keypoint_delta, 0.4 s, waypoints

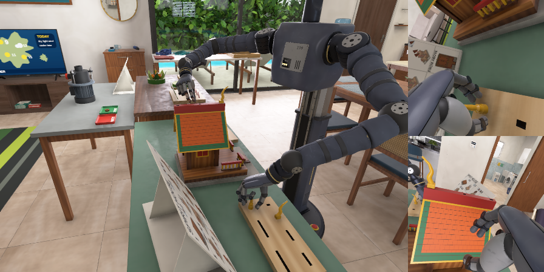R -49 343 1077, 28 87 -41, -23 -35 -91, 38, tips 15 20 124, 24 73 126, 6 73 125, -10 40 66, -22 39 60. L 173 588 654, -11 98 -18, 86 0 -50, 31, tips 15 -24 124, 23 -70 125, 6 -70 126, -10 -40 66, -21 -39 60. Base. Camera 632, 0 44 90, 100 -1 0

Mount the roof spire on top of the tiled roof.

R500500500499498496501502504t500499500i500499500r500500500l500500500 L500500500489499506511499493t500493500i500507500m500509500r500500500l500501499 B500500500
